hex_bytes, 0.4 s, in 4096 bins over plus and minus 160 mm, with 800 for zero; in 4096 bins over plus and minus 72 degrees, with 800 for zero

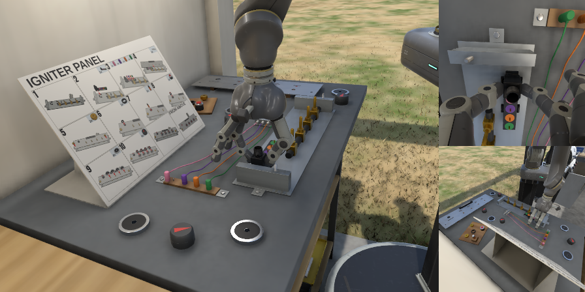R 61 387 692, -1 100 3, -89 -2 46, 24, tips 0 -25 175, 30 94 177, 0 23 178, -30 95 176. Base. Camera 428, -3 46 89, 100 8 0

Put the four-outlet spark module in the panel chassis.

74E7E27528298287F7BEE80078F8068008DB78C8008628088008D1790800800800
